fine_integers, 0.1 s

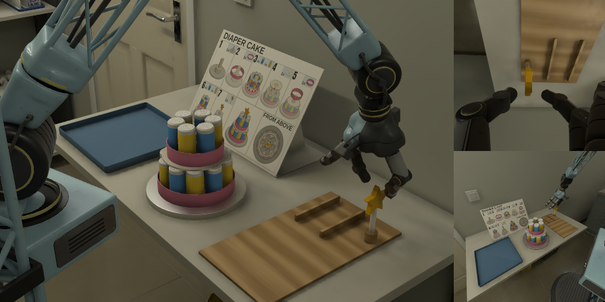R 612 -430 160, 25 -3 -97, 30 95 5, 44, tips 0 -35 176, 30 121 160, 0 33 178, -30 125 157. Base. Camera -499 -827 839, 72 51 -47, 57 -82 0
61170,-42970,15980,4477,28469,109,4404,0,-3468,17588,3034,12097,16032,0,3265,17804,-3034,12454,15677,0,0,0

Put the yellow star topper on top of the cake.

61039,-43074,13857,4543,28443,82,3086,0,-2764,17488,3034,12379,15754,0,2411,17654,-3034,12351,15781,4,-4,0
